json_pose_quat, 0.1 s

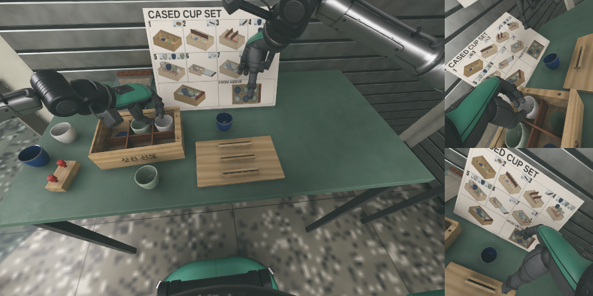R 554 -120 979, -9 16 -98, 100 -4 -9, 96, tips 15 -12 123, 24 105 124, 6 106 125, -9 41 66, -21 39 60. L 537 136 888, 18 -15 -97, -74 63 -24, 12, tips 15 -33 124, 24 -60 125, 6 -60 126, -10 -41 66, -21 -39 59. Base. Camera 146 -8 1257, 58 -8 -81, -10 -99 2
{"right": {"position": [0.554, -0.120, 0.979], "rotation": [0.089, -0.719, -0.688, -0.026], "gripper": 0.096, "thumb": [0.015, -0.012, 0.123], "index": [0.024, 0.105, 0.124], "middle": [0.006, 0.106, 0.125], "ring": [-0.009, 0.041, 0.066], "little": [-0.021, 0.039, 0.060]}, "left": {"position": [0.537, 0.136, 0.888], "rotation": [0.050, -0.414, 0.902, -0.108], "gripper": 0.012, "thumb": [0.015, -0.033, 0.124], "index": [0.024, -0.060, 0.125], "middle": [0.006, -0.060, 0.126], "ring": [-0.010, -0.041, 0.066], "little": [-0.021, -0.039, 0.059]}, "base": [0.000, 0.000, 0.000]}

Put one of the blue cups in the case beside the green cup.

{"right": {"position": [0.556, -0.086, 0.974], "rotation": [0.043, -0.714, -0.699, -0.012], "index": [0.024, 0.106, 0.124], "middle": [0.005, 0.106, 0.125], "ring": [-0.010, 0.041, 0.066]}, "left": {"position": [0.537, 0.136, 0.889], "index": [0.023, -0.059, 0.125], "middle": [0.006, -0.060, 0.125]}}
